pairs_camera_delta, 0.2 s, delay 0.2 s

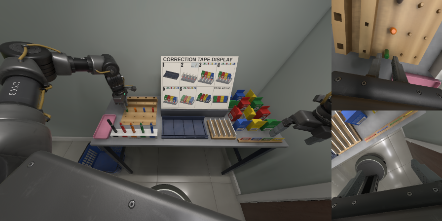R 478 102 422, 0 65 76, 96 21 -18, 110. L -268 -28 733, 0 65 76, -1 76 -65, 25. Camera 597, 0 -65 -76

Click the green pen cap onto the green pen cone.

R: position x=+0 y=+0 z=+0 | L: position x=+0 y=+17 z=+21
